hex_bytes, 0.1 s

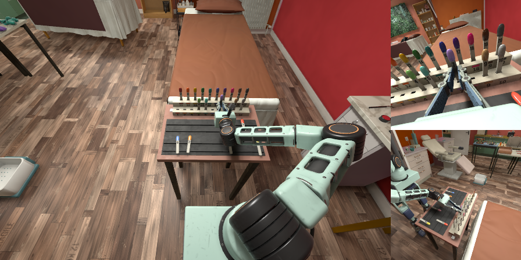R 144 632 656, 1 29 96, 100 0 -1, 13. Base. Camera 713, 0 80 61, 100 0 0

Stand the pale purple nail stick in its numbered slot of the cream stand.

7E8800808800800800F0F800800800
